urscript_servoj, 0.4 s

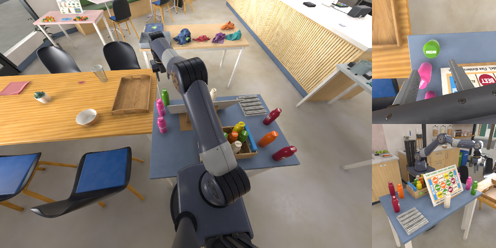R joints -19 60 30 -1 83 6, 689 216 1102, 12 2 -99, 23 -97 1, 52. Torso joints 590. Base. Head -6 57. Camera 11 147 1602, 54 -6 -84, -11 -99 0
servoj([-0.3379, 1.0424, 0.5294, -0.0222, 1.4438, 0.1085])
rq_move(135)
set_torso([0.590])
set_base([0.000, 0.000, 0.0000])
set_head([-0.1076, 0.9988])

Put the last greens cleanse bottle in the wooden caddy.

servoj([-0.3460, 1.1393, 0.5517, -0.0192, 1.3141, 0.1104])
set_head([-0.1088, 0.9977])
